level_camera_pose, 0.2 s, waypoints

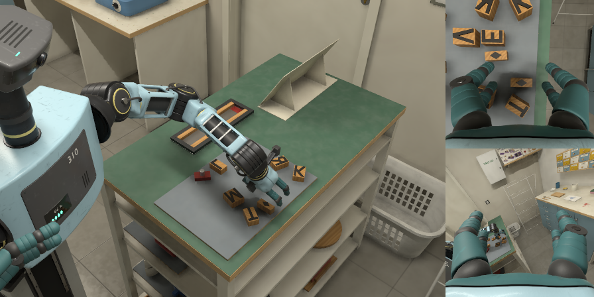R -192 481 303, 89 10 45, 39 34 -85, 112, tips 19 -66 131, 19 66 131, -19 66 131, -19 -66 131. L 128 954 912, 30 88 36, 75 1 -66, 80, tips 18 48 131, 19 -48 131, -19 -48 131, -19 48 131. Base. Camera 1032, 0 66 75, 100 0 0
R452620326589510545539534415112t500500500i500500500m500500500r500500500 L532739478530588536575501434080t500500500i500500500m500500500r500500500 B500500500

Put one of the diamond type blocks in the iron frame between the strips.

L532739477531588535575500434080 B500500499
